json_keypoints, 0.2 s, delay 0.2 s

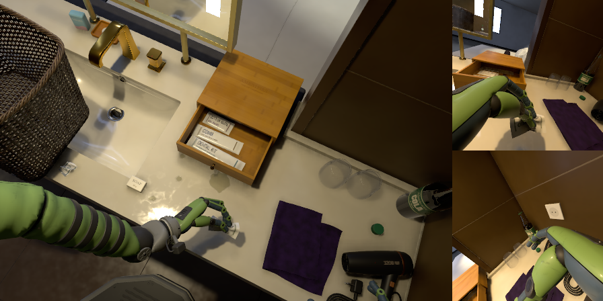R 497 -399 261, 66 52 -53, 61 -79 -2, 118, tips 15 -28 141, 23 110 144, 6 110 144. L 544 -116 94, 16 -72 -68, -99 -14 -8, 2, tips 15 -32 146, 24 -47 144, 6 -50 143. Camera 415 -125 962, 35 11 -93, 43 -90 6
{"right": {"points": [417.7, -461.9, 325.3, 455.4, -344.1, 263.0, 539.4, -453.7, 259.8], "thumb": [15.1, -27.7, 140.8], "index": [23.2, 110.2, 143.8], "middle": [6.2, 110.4, 143.8]}, "left": {"points": [525.0, -29.9, 175.1, 533.7, -117.7, 93.1, 555.2, -114.6, 94.9], "thumb": [14.6, -31.7, 146.2], "index": [23.6, -47.0, 144.0], "middle": [6.3, -49.9, 143.3]}}

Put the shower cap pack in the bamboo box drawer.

{"right": {"points": [417.4, -461.9, 325.2, 455.2, -344.2, 262.8, 539.2, -453.8, 259.9]}, "left": {"points": [530.5, -28.6, 179.3, 540.8, -116.5, 97.6, 560.5, -113.5, 99.4], "thumb": [14.6, -32.7, 146.2], "index": [23.0, -45.6, 143.1], "middle": [6.3, -49.3, 143.0]}}
